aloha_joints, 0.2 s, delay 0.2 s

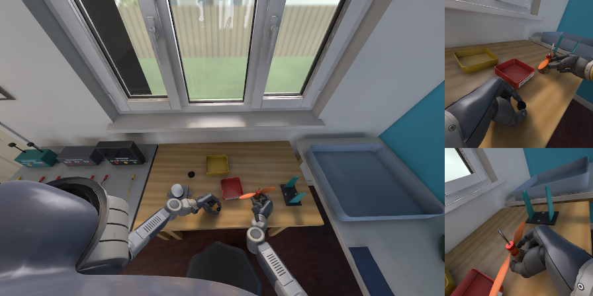R joints -29 -13 -10 74 95 44 -5, 433 -74 41, 72 45 -53, 53 -85 0, 19, tips 15 23 125, 15 70 126, 7 43 74, -10 40 66, -22 40 59. L joints -53 -29 34 81 94 -32 -39, 323 105 14, -9 -69 -72, -99 14 0, 8, tips 16 -31 124, 16 -62 126, 6 -45 63, -10 -42 56, -22 -42 51. Torso joints 691. Base. Camera 105 21 786, 61 17 -78, 27 -96 0
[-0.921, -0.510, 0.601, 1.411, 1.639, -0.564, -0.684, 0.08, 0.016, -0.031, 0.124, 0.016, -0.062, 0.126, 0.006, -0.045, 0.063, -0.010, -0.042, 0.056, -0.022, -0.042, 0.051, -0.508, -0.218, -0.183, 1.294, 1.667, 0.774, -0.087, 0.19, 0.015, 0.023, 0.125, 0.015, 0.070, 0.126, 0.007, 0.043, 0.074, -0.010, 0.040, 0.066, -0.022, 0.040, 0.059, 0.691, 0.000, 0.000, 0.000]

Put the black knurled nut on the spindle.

[-0.919, -0.508, 0.600, 1.406, 1.642, -0.565, -0.690, 0.15, 0.015, -0.025, 0.124, 0.015, -0.068, 0.126, 0.006, -0.044, 0.063, -0.010, -0.042, 0.056, -0.021, -0.041, 0.051, -0.508, -0.218, -0.183, 1.294, 1.667, 0.774, -0.087, 0.20, 0.015, 0.023, 0.125, 0.015, 0.070, 0.125, 0.007, 0.043, 0.074, -0.010, 0.040, 0.065, -0.021, 0.040, 0.059, 0.691, 0.000, 0.000, 0.000]
